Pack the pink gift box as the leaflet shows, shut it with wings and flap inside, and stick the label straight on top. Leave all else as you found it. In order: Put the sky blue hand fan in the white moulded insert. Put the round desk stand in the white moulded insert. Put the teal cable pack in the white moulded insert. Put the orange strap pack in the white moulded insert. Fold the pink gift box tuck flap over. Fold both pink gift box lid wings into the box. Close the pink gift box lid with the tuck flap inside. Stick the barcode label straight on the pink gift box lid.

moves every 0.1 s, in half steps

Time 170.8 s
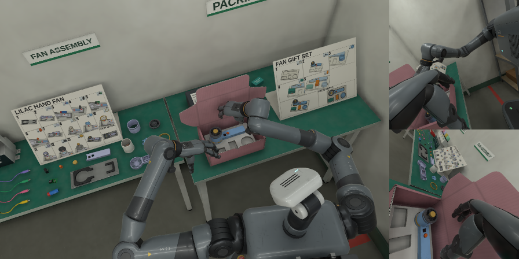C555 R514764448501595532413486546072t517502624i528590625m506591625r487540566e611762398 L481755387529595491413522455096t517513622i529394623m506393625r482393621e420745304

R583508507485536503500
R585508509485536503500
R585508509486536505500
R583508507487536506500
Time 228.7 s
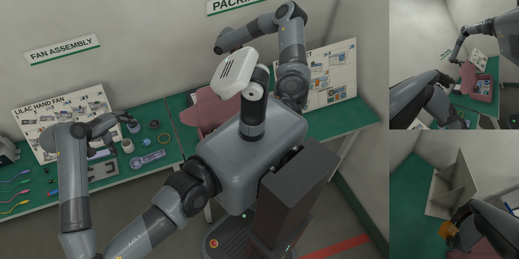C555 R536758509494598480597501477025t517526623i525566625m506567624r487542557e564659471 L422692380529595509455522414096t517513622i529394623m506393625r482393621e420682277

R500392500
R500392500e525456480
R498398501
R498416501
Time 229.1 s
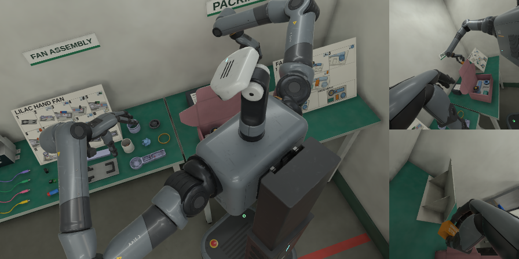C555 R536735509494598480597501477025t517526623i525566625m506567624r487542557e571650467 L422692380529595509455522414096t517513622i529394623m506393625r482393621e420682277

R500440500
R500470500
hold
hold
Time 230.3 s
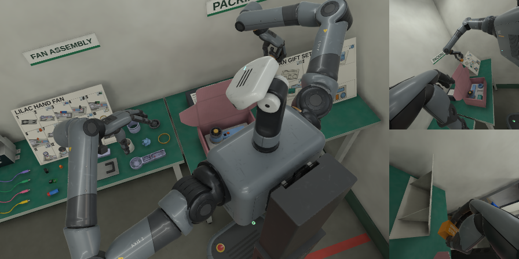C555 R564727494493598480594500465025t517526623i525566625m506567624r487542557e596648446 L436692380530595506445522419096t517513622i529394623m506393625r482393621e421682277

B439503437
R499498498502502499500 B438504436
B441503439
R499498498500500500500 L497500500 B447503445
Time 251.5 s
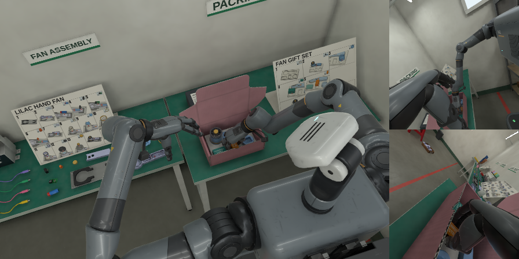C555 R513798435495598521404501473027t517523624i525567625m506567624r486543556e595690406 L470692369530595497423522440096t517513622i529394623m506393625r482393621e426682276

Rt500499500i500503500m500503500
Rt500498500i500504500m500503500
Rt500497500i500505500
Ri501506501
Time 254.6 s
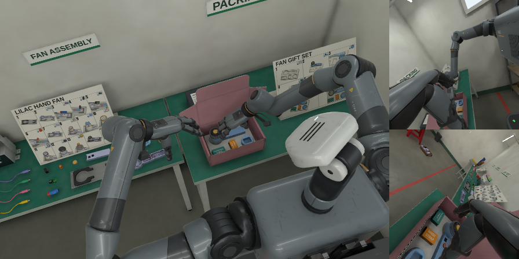C555 R513770435496598521404502472096t517488622i529605624m506606625r483598623e597665406 L470692369530595497423522440096t517513622i529394623m506393625r482393621e426682276

Rr499509498
R500492503498506501500t500504502i499494501m500495500r500496499 L500516510503502500500t500495501i499505501m500506500r501506500
R499480506499518506500t500510502i499489501m500489500r501489499 L497542527504504502500t500489502i499511501m500511500r501511500
R499468506497526510500t500511501i499490500m500489500r501489500 L493566542508506504500t500490501i499511501m500512500r501512500
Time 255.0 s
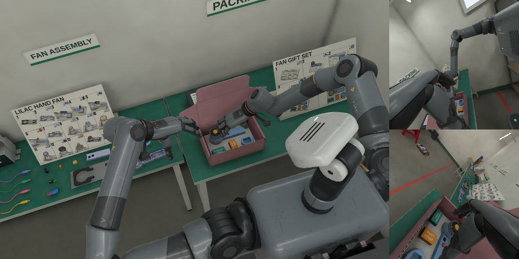C555 R512768436495598521402500478092t517491623i528598626m506601625r483599621e599664406 L470696372529596498422523441091t517507623i528400625m506399625r483399621e425681277

R500462507495532511500t500511501i499493499m500489500r501489500 L494582553511510505500t500488500i499512500m500512500r501512500e494464526
R499460508497532510500t500507500i499493499m500488500r501488500 L495582555512510504500t500489500i499512500m500512500r501512500
R499464508497528510500i499489500m500488500r501489500 L493574549511508505500t500488500i499511500m500512500r501512500
R497466507499526508500t500504499i499489500m500488500r501488500 L492568545511506505500t500486500i499511500m500512500r501512500e495468538
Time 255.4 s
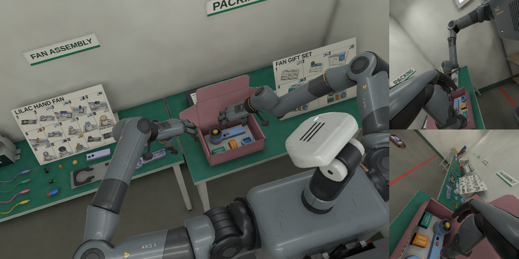C555 R512760437492598519400492501067t517503624i527586625m506586625r484584621e608663405 L469713383527596503418524449061t517493624i527416625m506415625r484415621e424672284

R497466507499528508500t500509500i499489500m500488500r501489500 L488570545512506504500t500498500i500501500m500501500r500505500e489518540
R497464507497530510500t500510500i500495500m500495500r500495500 L489578550512508504500t500489499i500506499m500502499r500505500e483572546
R497460507495532511500t500509500i499494500m500494500r500496500 L492586555512508504500t500498500i500504500m500505500r500504500e489592547
R496458508496534512500t499509500m500497500 L494592558512510504500t500497500i500505500m500505500e497594551
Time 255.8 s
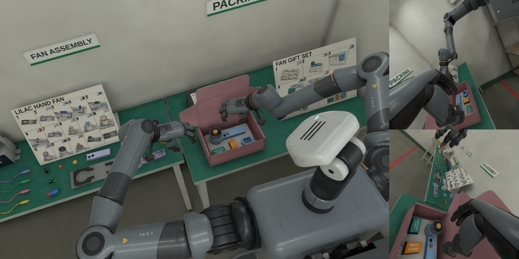C555 R512751439490598519404485524047t517513624i526576625m506576625r485575621e615664405 L466730393525596509414526456044t517482623i526423624m506421624r485423621e422683294

R497458507498534511500t500500499 L497592558512510504500t500499500m500504500e504588551
R499456508498534511500t500507499i500495499m500497499 L504592558514510502500t500489498i500506499e511582551
R497454507500536510500t500504500i500500499m500499500 L513592557514510502500t500499500i500501500e518574553
R497458507502536510500t500506499i500498499m500499499 L526590555514510502500t500495500i500503500m500503500
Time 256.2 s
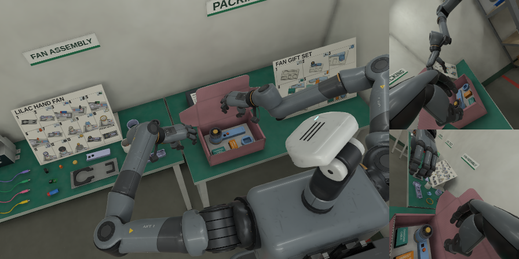C555 R511742441487597520415478549036t517519623i526571624m506572624r485573621e619665403 L467750406525596516411529465035t517477623i526428624m506424624r485425621e424701306

R496458505505534511500t500501500i500502500m500501500 L537586552515510504500t500504501i500497500m500501500
R497458507505534511500 L547584550512510504500i500498500
R497456507505534511500i500502501 L547572543511508502500
R496458505505536511500 L539554531510506500500t500502500
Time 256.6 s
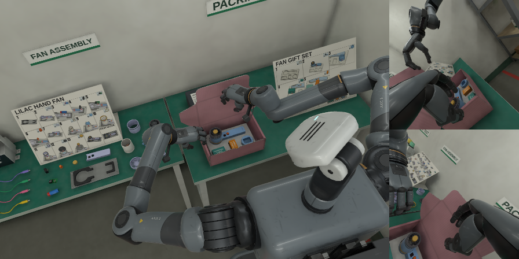C555 R510733442485595527433470568036t517521623i526573624m506573624r485573621e620666403 L476768417525594522408530475038t517480624i526426624m506426624r485425621e431715317

R496458505507536510500 L523532518506504501500
R495456503507534510500
R496456505506534508500e476486504 L503500500503500500500
R496458505506534508500e469484505
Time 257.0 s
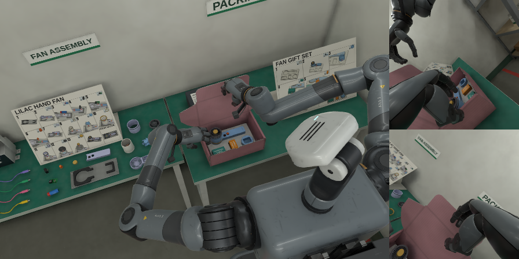C555 R510723444486593535456462582036t517520623i526573625m506573624r485573621e616665404 L479772419525594525407530477039t517481624i526425624m506425624r485425621e433718319

R496462505506530508500e469492505
R498472504505522507500e478494503
R500482503502514503500
R500494500501506502500
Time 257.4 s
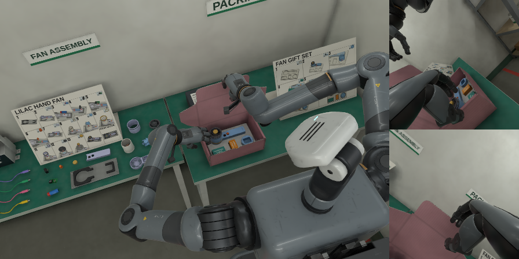C555 R509717445487591540473458587036t517520623i526573625m506573624r485573621e611664405 L479772419525594525407531477040t517482624i526425624m506425624r485425621e433718319

L500500500
R500500500
hold
R500500500
hold
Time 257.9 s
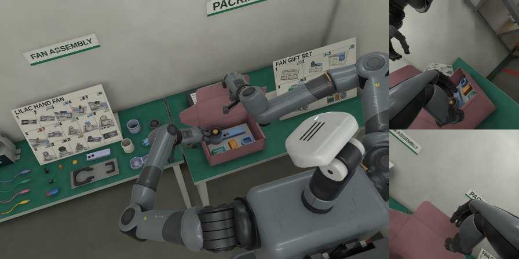C555 R509717445487591540474458587036t517520623i526573625m506573624r485573621e611664405 L479772419525594525407531477040t517482624i526425624m506425624r485425621e433718319

R494502516 L503512498
R482502547 L509536496
R472506571500498500500t500505500i499494500m500495500r500495500e472508505 L512554496t500495500i500504500m500504500r500505500
R466516580500496500500e465512505 L513560501498502501500e515518511
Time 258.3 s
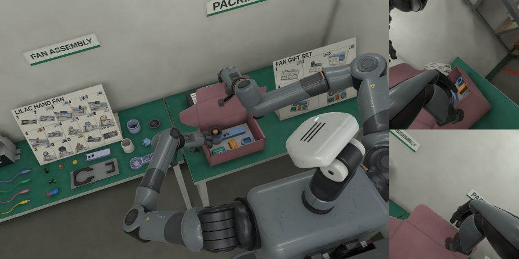C555 R505717456487591540473458586031t517523623i526570625m506570624r485571621e607665406 L481780419525594525407530478035t517479624i526427624m506427624r485427621e435721320

R473526563500496500500i499494500m500495500r500495500 L511554502t500495500i500504500m500504500r500505500
R487536534t500504500i500495500m500495500r500495500 L511540502t500499500i500500501m500499500r500503500
R499530508 L509526499t500492498i500504499m500502499
R502514499t500504500 Lt500499500i500502500m500502500
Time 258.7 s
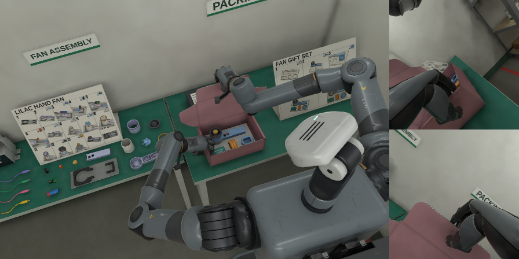C555 R502724463487591540471458586021t517527623i525564625m506565624r486565621e603670407 L483788419525594524407530478026t517473623i526431624m506430624r485431621e438724322

Rt500505499i500496499 Lt500495499i500504499m500501500
R499500498t500501500i500500499 Lt501487497i499508498m500503499
Rt500503500i500495500m500495500r500495500 Lt500498500i500503500m500503500r500505500
R500500500 Lt500501502i500497501m500503501
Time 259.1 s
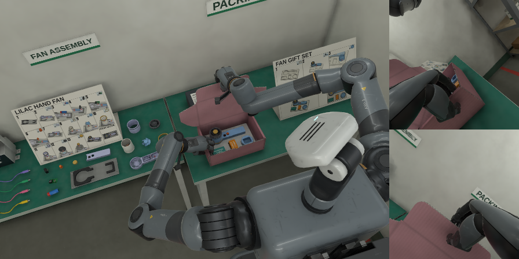C555 R502724462487591540472458586014t517531623i525561625m506562625r486562621e603670407 L483788419525594524407530478017t517467622i525435624m506433624r486434621e438724322

Rt500504500m500495500r501494500 Lt499503502m500503501r500505500
Rt500504500i499494500m500495500r501494500 Lt500499501m500504501r500501500
Rm500495500r501494500 Lt500496500m500505500
Rt500503500i499494500m500495500r501494500 Lt500496500m500505500
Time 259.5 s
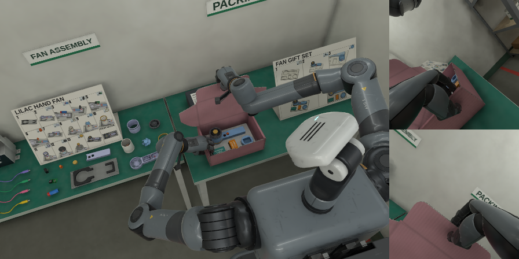C555 R502724462487591540472458586004t517535623i524555625m506555625r487555621e603670407 L483788419525594524407530478016t517467624i525432625m506436625r486435621e438724322

Rt500504500m500495500 Lt500496500m500500499
Rt500504499i500496498m500499499r500498499 Lt500496500
Rt502516494i499490495m500497497r500496498 Lt500496500
Rt503527488i499485493m500494496r500495498 Lt500496500
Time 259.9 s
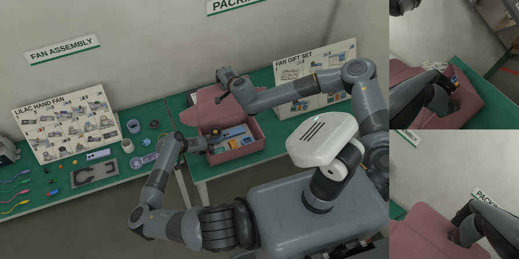C555 R502724462487591540471458586000t517537623i524552624m506553623r487553621e603670407 L483788419525594524407530478012t517462624i525432625m506435625r486435621e438724322

Rt504530486i499484492m500493496 Lt500496500
Ri499483492m500492496r500495498 Lt500496500
Rr500494497 Lt501491496i500506499m500503499r500503499
Rm500492497 Lt503480491i499513497m500507498r500505499
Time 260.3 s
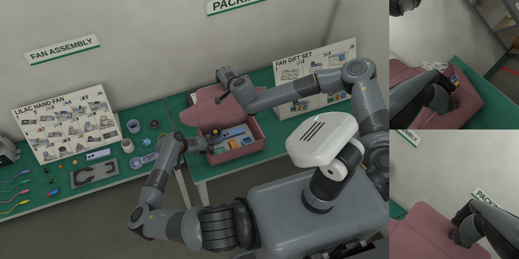C555 R502724462487591540471458586000t517538623i524552624m506552623r487553621e603670407 L483788419524594524407530478007t517459623i525435624m506435625r486435621e438724322

Lt504472485i499517495m500510496r500506498
Li499514495m500510496
Lt504473486m500510496r500506498
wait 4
L500496500
hold
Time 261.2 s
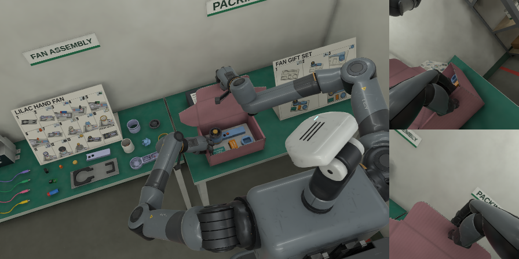C555 R502724463487591540471458586000t517538623i524552624m506552624r487553621e603670407 L483788419524594524407530478004t517457622i525437624m506436624r486436621e438724322

hold
hold
R503500493507500503500
R504502488515500504500
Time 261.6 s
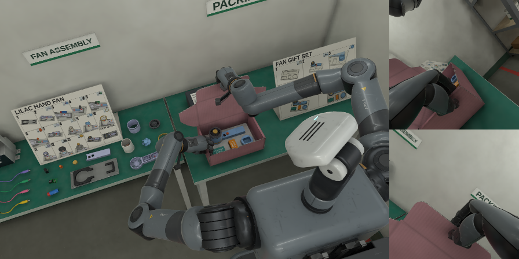C555 R502724462486589543471455585000t517538623i524552624m506552624r487553621e603670407 L482788419524594524407530478004t517457622i525437624m506436624r486436621e438724322

R507504485519502506500
R506506484523502508500e508516501
R506508484526500509500e503520500
R504510485525500507500e501522502
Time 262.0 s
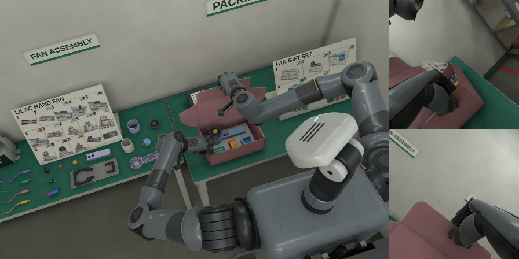C555 R503725459481580557474440576000t517538623i524552624m506552624r487553621e605674407 L483788419524594524407530478004t517457622i525437624m506436624r486436621e438724322

R505510487522500507500e498518501 Lt505474487m500510496
R505510487519500506500e500520503
R507512485516502506500e497522502
R507514485515502507500
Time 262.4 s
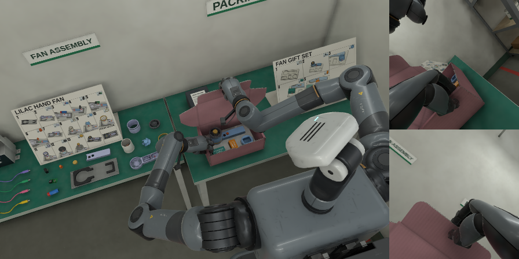C555 R504725456478571567478429567000t517538623i524552624m506552624r487554621e605677407 L483788419524594524407530478004t517457622i525437624m506437624r486436621e438724322

R507516485513500505500
R506518484515500504500
R507520483516500506500
R507522483519500506500
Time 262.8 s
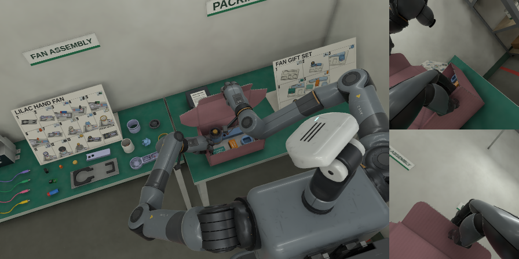C555 R505727452475561575481421558000t517538622i524552624m506553624r487554621e605681407 L483788419524594524407530478004t517457622i525437624m506437624r486436621e438724322

R507526485522502507500
R507530485525502507500e482532498
R507534485526500509500e476534497
R507536485527500510500e472540495
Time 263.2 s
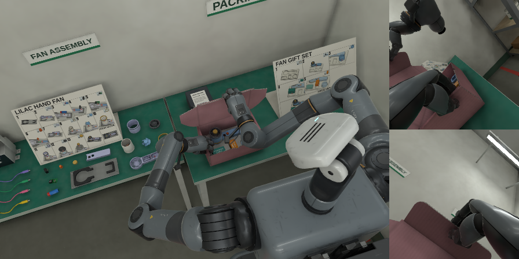C555 R506730448472544585486410542000t517539622i524552624m506553624r487554621e601687407 L483788419524594524407530478004t517457622i525437624m506437624r486436621e438724322

R506538488527500510500
R506540488526500509500
R505540489522500507500
R504540492519500506500
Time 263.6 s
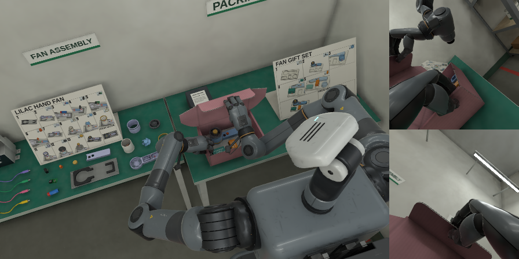C555 R507736446469526592492403524000t517539622i524552624m506552624r487553621e596696405 L483788419524594524407530478004t517457622i525437624m506437624r486436621e438724322

R502538496512500504500
R502534499t504521491i499487495m500494497r500497499
R500530500501500502500t501508497i500496498m500498499r500499500e500532490
R500528500t500500499i500501500m500501500r500501500e502534489
